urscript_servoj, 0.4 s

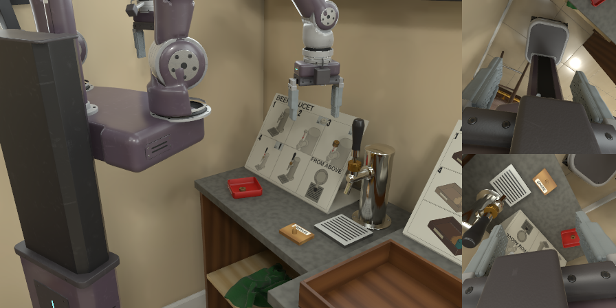R joints 37 4 33 106 0 38 101, 321 -384 362, 0 0 -100, -68 74 0, 94. L joints -15 -3 6 126 0 51 15, 321 121 461, 0 0 -100, 0 -100 0, 94. Torso joints 891. Base. Camera -603 -763 674, 76 51 -39, 55 -83 -2
servoj([0.6392, 0.0685, 0.5705, 1.8469, -0.0039, 0.6587, 1.7644]) # right
rq_move(0) # right
servoj([-0.2537, -0.0479, 0.1036, 2.2000, -0.0021, 0.8823, 0.2544]) # left
rq_move(0) # left
set_torso([0.891])
set_base([0.000, 0.000, 0.0000])

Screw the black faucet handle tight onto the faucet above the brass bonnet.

halt
